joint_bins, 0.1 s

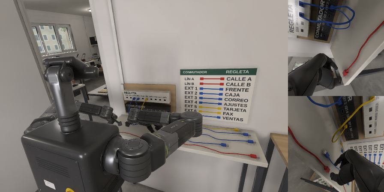R joints 87 27 -92 115 41 -115 71, 462 -149 897, -2 -55 -84, 100 -4 0, 13, tips 15 27 124, 15 67 125, 6 44 74, -10 40 66, -22 39 60. L joints 97 42 -102 123 42 -101 68, 464 226 899, 2 54 -84, -100 3 0, 13, tips 15 -27 124, 15 -67 126, 6 -43 74, -10 -40 66, -21 -40 59. Torso joints 245. Base. Camera -258 -414 1456, 84 40 -36, 39 -92 -10

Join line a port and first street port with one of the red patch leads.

128 128 127 128 127 129 129 36 128 128 128 128 128 128 128 128 128 128 128 128 128 128 128 127 128 127 127 127 128 130 36 128 128 128 128 128 128 128 128 128 128 128 128 128 128 128 128 128 128 128
